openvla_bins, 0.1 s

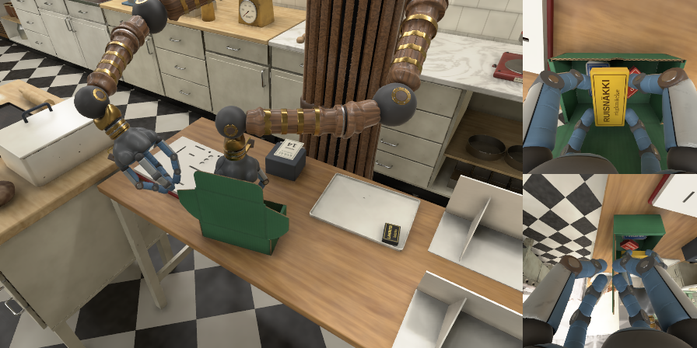R -256 25 986, 60 73 33, 76 -65 5, 20, tips 0 -20 179, 20 0 179, 0 19 179, -20 0 179. L -63 84 1076, 4 76 65, 91 -30 30, 76, tips 0 49 178, 47 -3 178, 2 -47 178, -47 2 178. Base. Camera 863, -3 -76 -65

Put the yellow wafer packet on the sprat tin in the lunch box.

128 128 128 128 128 128 26 128 128 128 128 128 128 128 128 128 128 128 128 122 127 130 128 128 128 79 128 128 128 128 128 128 128 128 128 128 128 128 128 128 128
